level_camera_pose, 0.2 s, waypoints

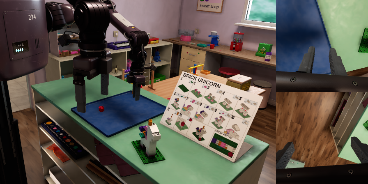R -104 267 585, 0 100 0, 34 0 94, 110. L 12 483 1103, 0 100 -1, 34 -1 -94, 28. Base. Camera 644, 2 38 92, 100 -5 0
R474567396500600500534500594110 L503621526500600499534499406028 B500500500

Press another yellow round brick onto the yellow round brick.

L502625551500600500542500409028
